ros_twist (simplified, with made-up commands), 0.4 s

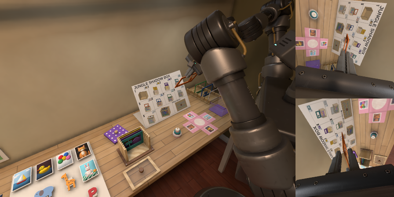R 425 -213 379, 58 9 -81, -79 33 -52, 18. L 457 -132 382, 48 -21 -85, 79 -33 53, 1. Base. Camera 202 577 721, 50 -67 -55, -82 -57 -5

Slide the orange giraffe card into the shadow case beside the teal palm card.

right_twist: {linear: {x: -0.051, y: -0.146, z: 0.033}, angular: {x: 0.00, y: 0.06, z: -0.02}}
right_gripper: {position: 0.018}
left_twist: {linear: {x: 0.067, y: 0.140, z: -0.004}, angular: {x: 0.04, y: 0.08, z: 0.02}}
left_gripper: {position: 0.000}
cmd_vel: {linear: {x: 0.000, y: 0.000}, angular: {z: 0.000}}
